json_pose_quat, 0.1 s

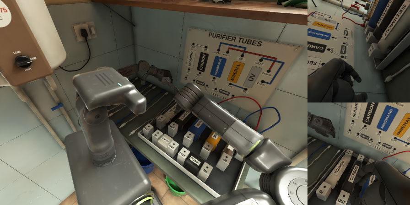R 391 68 1126, -8 33 -94, 97 25 0, 30, tips 15 24 125, 24 69 125, 6 69 125, -10 41 66, -21 39 59. L 586 376 1040, 59 10 -80, -42 89 -20, 14, tips 15 -27 124, 15 -67 125, 6 -44 74, -10 -40 66, -21 -39 60. Base. Camera 28 -249 1569, 43 63 -65, 82 -57 0
{"right": {"position": [0.391, 0.068, 1.126], "rotation": [0.134, -0.605, -0.778, -0.107], "gripper": 0.030, "thumb": [0.015, 0.024, 0.125], "index": [0.024, 0.069, 0.125], "middle": [0.006, 0.069, 0.125], "ring": [-0.010, 0.041, 0.066], "little": [-0.021, 0.039, 0.059]}, "left": {"position": [0.586, 0.376, 1.040], "rotation": [0.317, -0.237, 0.918, -0.027], "gripper": 0.014, "thumb": [0.015, -0.027, 0.124], "index": [0.015, -0.067, 0.125], "middle": [0.006, -0.044, 0.074], "ring": [-0.010, -0.040, 0.066], "little": [-0.021, -0.039, 0.060]}, "base": [0.000, 0.000, 0.000]}

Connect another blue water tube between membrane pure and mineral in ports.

{"right": {"position": [0.377, 0.101, 1.100], "rotation": [0.137, -0.598, -0.782, -0.108], "thumb": [0.015, 0.025, 0.125], "index": [0.025, 0.070, 0.125], "middle": [0.006, 0.068, 0.125], "little": [-0.021, 0.040, 0.059]}, "left": {"position": [0.588, 0.426, 1.003], "rotation": [0.352, -0.153, 0.923, 0.006], "thumb": [0.016, -0.027, 0.124], "index": [0.015, -0.066, 0.125], "middle": [0.006, -0.043, 0.074], "little": [-0.021, -0.040, 0.059]}}
